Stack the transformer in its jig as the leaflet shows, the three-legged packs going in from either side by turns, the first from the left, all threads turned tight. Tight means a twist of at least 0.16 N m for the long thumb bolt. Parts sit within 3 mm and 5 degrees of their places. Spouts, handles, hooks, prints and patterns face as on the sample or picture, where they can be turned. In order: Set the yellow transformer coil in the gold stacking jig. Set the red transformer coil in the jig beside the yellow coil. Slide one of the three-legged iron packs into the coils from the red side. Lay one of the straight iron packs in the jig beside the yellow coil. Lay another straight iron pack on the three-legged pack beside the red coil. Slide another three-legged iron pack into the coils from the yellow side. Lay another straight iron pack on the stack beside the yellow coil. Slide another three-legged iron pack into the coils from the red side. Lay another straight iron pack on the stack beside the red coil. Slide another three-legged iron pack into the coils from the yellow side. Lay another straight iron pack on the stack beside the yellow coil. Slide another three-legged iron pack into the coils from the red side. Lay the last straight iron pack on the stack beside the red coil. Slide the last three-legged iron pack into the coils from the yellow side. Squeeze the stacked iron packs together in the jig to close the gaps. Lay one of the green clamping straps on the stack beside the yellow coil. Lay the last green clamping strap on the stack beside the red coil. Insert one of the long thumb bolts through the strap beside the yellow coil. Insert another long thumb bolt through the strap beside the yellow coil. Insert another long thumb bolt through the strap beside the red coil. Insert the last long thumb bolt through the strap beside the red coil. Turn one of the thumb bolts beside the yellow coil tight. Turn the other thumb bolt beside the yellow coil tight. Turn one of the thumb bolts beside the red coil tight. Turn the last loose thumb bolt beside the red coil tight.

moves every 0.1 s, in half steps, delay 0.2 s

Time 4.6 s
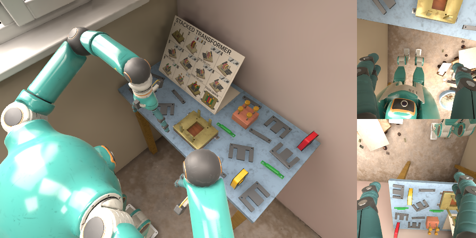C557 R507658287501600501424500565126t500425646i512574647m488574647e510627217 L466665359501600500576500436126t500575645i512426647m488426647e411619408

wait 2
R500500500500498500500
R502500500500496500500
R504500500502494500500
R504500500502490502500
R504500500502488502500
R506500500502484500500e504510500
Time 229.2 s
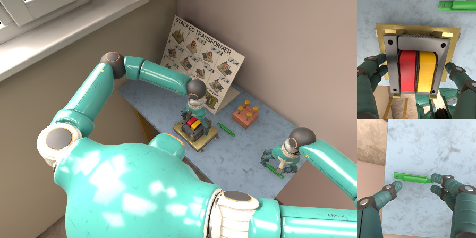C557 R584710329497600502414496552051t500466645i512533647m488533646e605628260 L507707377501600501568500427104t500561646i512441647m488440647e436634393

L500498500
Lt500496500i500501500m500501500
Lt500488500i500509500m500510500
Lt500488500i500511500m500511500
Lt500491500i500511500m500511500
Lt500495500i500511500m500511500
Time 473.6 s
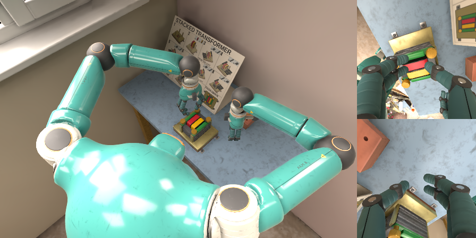C557 R546706366500600500497500400025t500478645i512521647m488520646e595641311 L502690385502600497587500549028t500523645i512478647m488478647e427625395

L487498489502428502500
L487498489500426502500
L487500489500426502500
L489500489500430502500
L488500491500434502500
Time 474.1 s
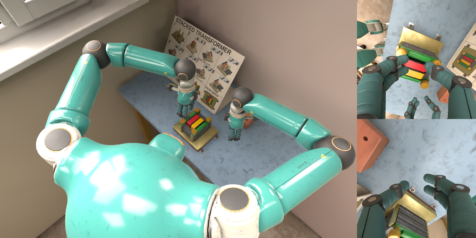C557 R546706366500600500497500400025t500478645i512521647m488520646e595641311 L499690382502600499542500591028t500523645i512478647m488478647e425623395

L490500493500444502500
L492500494500452502500
L490500491500448502500
L488502491500438502500
L488504491500430502500
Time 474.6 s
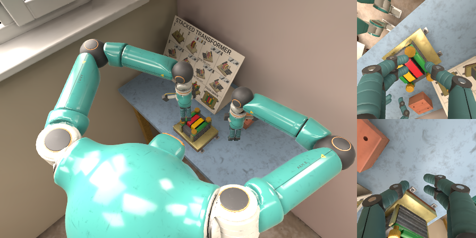C557 R546706366500600500497500400025t500478645i512521647m488520646e595641311 L496690379501600500482500598028t500523645i512478647m488478647e423622395

L488506491500430502500e496490500
L490508491500442500500
L492508494500456500500
L494506496500474502500
hold
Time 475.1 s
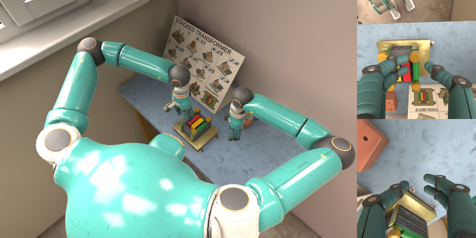C557 R546706366500600500497500400025t500478645i512521647m488520646e595641311 L493692377500600500432500574028t500523645i512478647m488478647e422620395

hold
hold
L500506498498492492500t500499500i500502500m500502500
L498512498497484486500t500494499i500505499m500505499
L496516498497482486500t500498499i500502499m500502499
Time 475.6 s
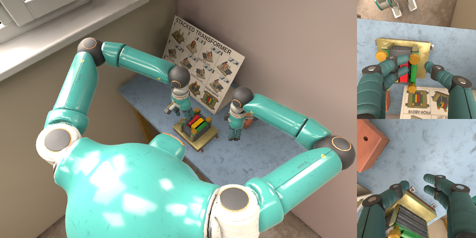C557 R546706366500600500497500400025t500478645i512521647m488520646e595641311 L493692377500600500429500570028t500523645i512478647m488478647e422620395

L496516498499484488500t500494498i500505498m500505498
L498516498500490492500t500502501i500499501m500499501
L500516500t500499501i500502501m500502501
L500510500500502500500t500498501i500502501m500503501
L500504500500506500500i500504500m500502500
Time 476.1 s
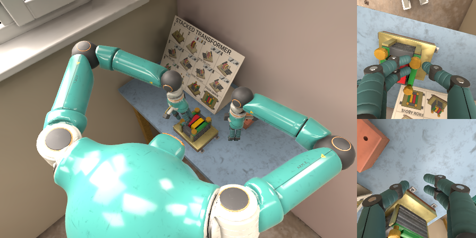C557 R546706366500600500497500400025t500478645i512521647m488520646e595641311 L493697376511599499421509560021t500520645i512481646m488481647e416624396

L500500500500506500500t500496501i500505500m500499500
L500500500500504500500t500499501i500500499m500499500
Lt500496498i500504498m500506498
L500500500500502500500t500492496i500507497m500510497
Lt500491496i500508498m500510497
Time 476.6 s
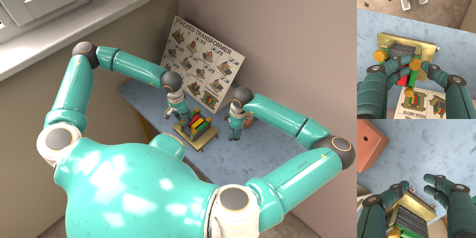C557 R546706366500600500497500400025t500478645i512521647m488520646e595641311 L493697376511599499423509563016t500516646i512483646m488482647e416625396

hold
L500500500502508500500i500507498
L500500502506548498500
L502500504510592499500
L502500504512612499500e502496498
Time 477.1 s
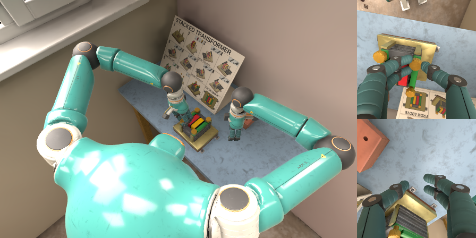C557 R546706366500600500497500400025t500478645i512521647m488520646e595641311 L493697377511599499434508575014t500516645i512485646m488484646e416625396

L502500504512616499500
L504500502512616499500t500490496i500508497m500509497
L504500502514616499500t500488495i500509497m500511497
L504498500514616499500t500486494i500510496m500511496
L504498500512618499500i500510497e504494500
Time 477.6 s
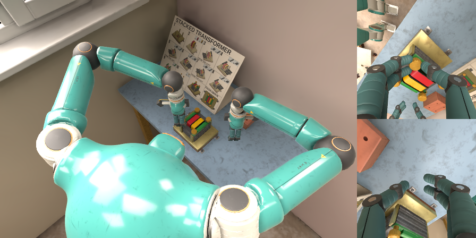C557 R546706366500600500497500400025t500478645i512521647m488520646e595641310 L494697377511599499535497594014t500516645i512485646m488485646e416625395

L502500500512618497500t500488495i500508498m500509497
L502498498514616497500t500490496i500506498m500508498
L502498498514616497500t500488495i500508497m500509497
L502500498512618499500t500490496i500506498m500507498
L500500498512616499500t500489495e500494500
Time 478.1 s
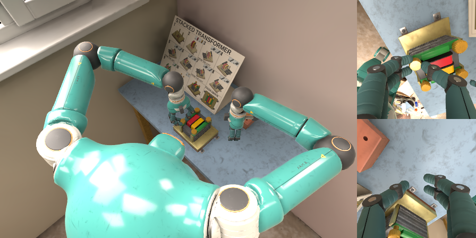C557 R546706366500600500497500400025t500478645i512521647m488520646e595641311 L494697376511599499599489511014t500516645i512486646m488485646e417625395

L500500498512616497500i500507498
L500500498512618497500t500488495
L498500498512618499500m500508498
L498500498512616499500t500487494i500508497
L498500498512616499500t500485493i500509496m500509497e496494500
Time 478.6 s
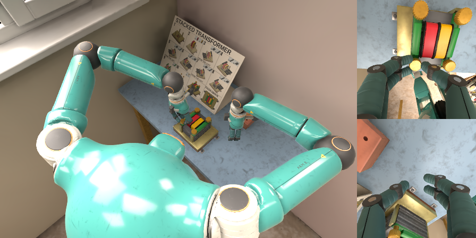C557 R546706366500600500497500400025t500478645i512521647m488520646e595641311 L494697376511599499563493423014t500516645i512486646m488485646e417624395

L496500500512616497500i500510496
L496500500512616499500
L496500502512616499500
L496500502512618499500
L496500502512618499500e496494500
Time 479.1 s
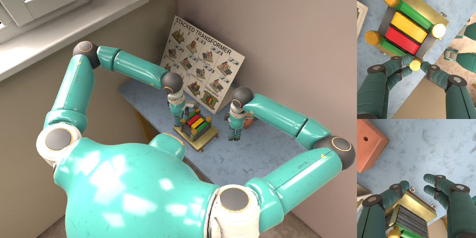C557 R546706366500600500497500400025t500478645i512521647m488520646e595640310 L493697376511599500460504408013t500515645i512485646m488485646e417624395

L498500504512616499500
L498500504512616499500
L498500504512608499500
L500498504508568498500
L500498502502526500500t500488495m500511496
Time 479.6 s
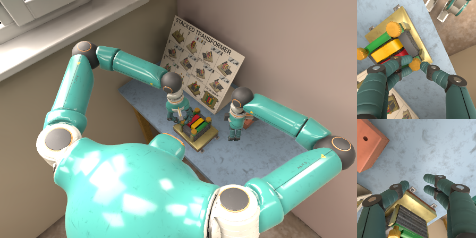C557 R546706366500600500497500400025t500478645i512521647m488520646e595641310 L493697376511599499401511503013t500515644i512485647m488484646e416624395

hold
hold
L500500502500494500500t500491496i500509497m500509497
L500500502500492500500t500497499i500503499m500503499
L500498502500492500500t500501500i500499500m500499500
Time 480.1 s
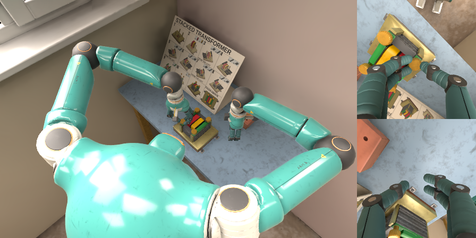C557 R546706366500600500497500400025t500478645i512521647m488520646e595641310 L493697376511599499401511513013t500515644i512485647m488484646e416624395

L500496502498484500500t500502500i500498500m500498500
L500496500494444500500t500503500i500497500m500497500e500492500
L500498500490404499500t500504500i500496500m500496500
L500500498488386501500m500497500
L502500496486382501500t500501500
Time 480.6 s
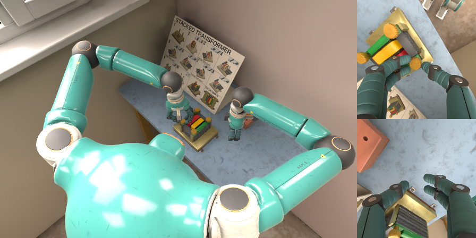C557 R546706366500600500497500400025t500478645i512521647m488520646e595641311 L493697376511599500404511473020t500518645i512481647m488481647e416623395

L502500496488382501500t500501501i500498500m500499500e504498500
L502500498488382501500t500502501
L504500500488382501500
L504500500486382501500t500502500e504498498
L502500500486382501500
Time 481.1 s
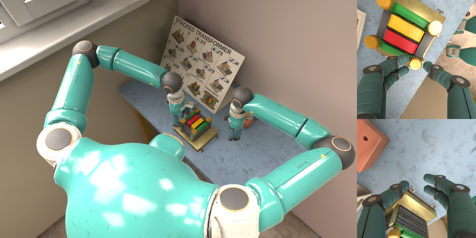C557 R546706366500600500497500400025t500478645i512521647m488520646e595641311 L493697376511599500482502402025t500521645i512478647m488479647e416624396

L502498500488382501500
L502500500488382501500
L502500502488382501500
L502500502488382501500e502496500
L502500502488382501500
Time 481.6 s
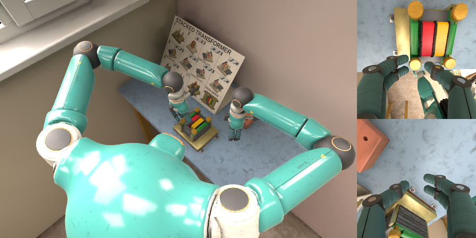C557 R546706366500600500497500400025t500478645i512521647m488520646e595641310 L494697376511599499580491441027t500523645i512478647m488479647e417624395

L500500502488382501500
L500500504488382501500
L500500504488382501500e498496500
L498500502486382501500
L498500502486382501500
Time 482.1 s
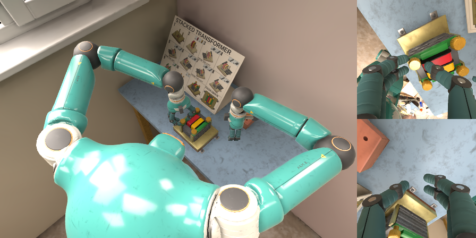C557 R546706366500600500497500400025t500478645i512521647m488520646e595641310 L494697377511599500588490546027t500523645i512478647m488479647e417624395

L498500502488382501500
L498500502488382501500e498496500
L498500500488382501500
L496500500488382501500
L496500498488382501500i500501500m500501500
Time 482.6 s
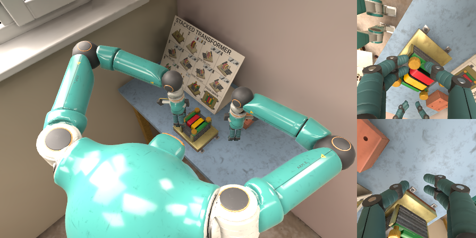C557 R546706366500600500497500400025t500478645i512521647m488520646e595641310 L494697377511599500497501600027t500523645i512478647m488479647e416624395

L498500498486382501500t500496499i500504499m500504499e500498500
L498500498488392501500t500497500i500504500m500504500
L498502500492434502500t500496501i500506500m500505500
L500504500498480500500t500497501i500505500m500505500
Lt500496500i500501500m500505500
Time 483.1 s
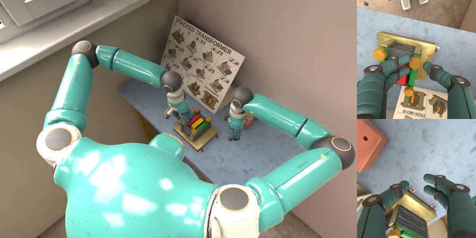C557 R546706366500600500497500400025t500478645i512521647m488520646e595641311 L493697377511599499417510556020t500520645i512482647m488482647e416624396

L500502502502514500500t500494500m500500499
L500502502506554500500t500497500m500499500
L500500502510594499500t500495498i500507498m500505498
L502500502512614499500t500490495i500512496m500511497
L502500500512618499500t500488494i500514495m500513496e504496500
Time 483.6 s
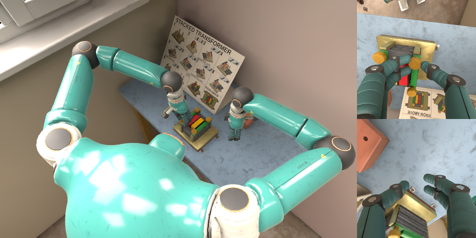C557 R546706366500600500497500400025t500478645i512521647m488520646e595641311 L493697377511599499444507582016t500516646i512482647m488483647e416624396

L502500500514618499500t500490496i500511497m500511497
L502500502514618499500t500488495i500510496
L502500502514620499500t500487494i500511496m500511496
L502500500512618499500t500486494i500512496e504496498
L502500500512618499500i500511496
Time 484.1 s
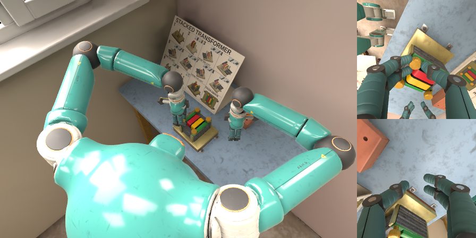C557 R546706366500600500497500400025t500478645i512521647m488520646e595641311 L494697377511599499549495587013t500516645i512485646m488485646e417624396

L502500500514618499500
L502500500514618497500
L502500500514620497500
L500500500512620497500e500494500
L500500500512618499500
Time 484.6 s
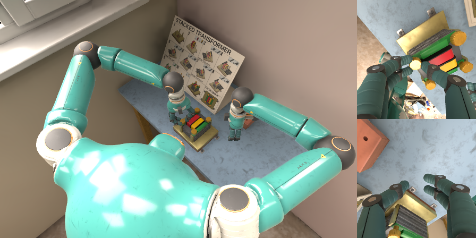C557 R546706366500600500497500400025t500478645i512521647m488520646e595641311 L494697376511599499599489494013t500516646i512485646m488486646e417624395

L500500500514618499500
L500500500514618497500
L500500500512618497500
L498500500512618497500
L498500500512618499500e496494498
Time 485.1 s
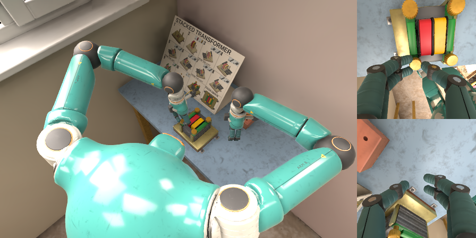C557 R546706366500600500497500400025t500478645i512521647m488520646e595641311 L494697376511599499538495407013t500516646i512485646m488487645e417624396

L498500500512620499500
L498500500512620499500
L498500502512618499500t500486494i500510496m500508498
L498500502512618499500t500488495i500509497m500507498
L498500502512618499500t500490495i500508497m500506498e496494502
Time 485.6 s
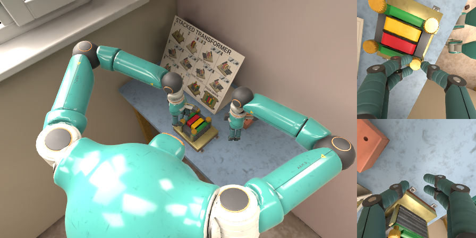C557 R546706366500600500497500400025t500478645i512521647m488520646e595640310 L493697376511599499434507425013t500516645i512485646m488486646e416624395

L500500502512618499500t500490496m500507498
L500500502512612499500i500509497
L500498502506570498500t500490496i500510496m500508497
Lt500489496m500509497
L500500500500504500500i500511496
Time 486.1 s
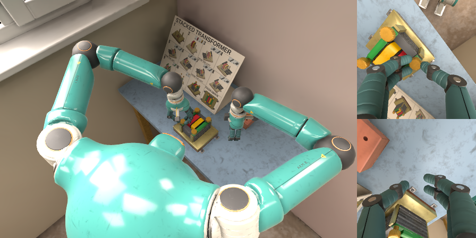C557 R546706366500600500497500400025t500478645i512521647m488520646e595641311 L493697376511599499401511513014t500515645i512484647m488485647e416624396

hold
hold
L500500500500496500500t500492497i500508497m500507498
L500500500500492500500t500497499i500503499m500502499
L498498500500492500500t500501500i500499500m500499500
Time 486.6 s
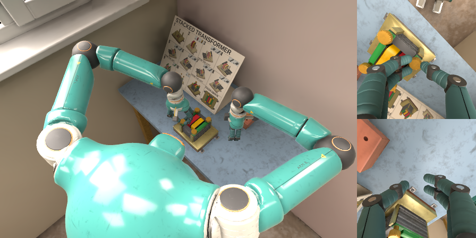C557 R546706366500600500497500400025t500478645i512521647m488520646e595641311 L493697376511599499401511513014t500515645i512484647m488485647e416624396

L498496500498486500500t500502500i500498500m500498500
L500496500494446500500t500503500i500497500m500497500
L500498498490404501500t500504500i500496500m500496500e500496498
L500500496488386501500t500504500i500496500m500496500
L502500498488384501500t500504500
